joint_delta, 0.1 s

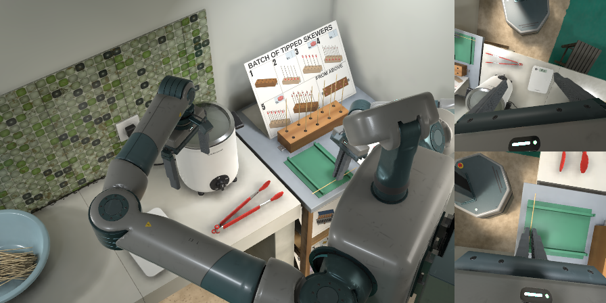R joints -33 59 11 114 67 -69 128, 333 -489 38, 11 23 -97, 90 -43 0, 7. L joints 97 11 -84 92 -83 97 -98, 577 -38 411, 0 0 -100, 0 100 0, 128. Torso joints 814. Base. Camera -92 690 1518, 41 -54 -74, -85 -53 -8

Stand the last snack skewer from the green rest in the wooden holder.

R510491483485491508491502 B500500500
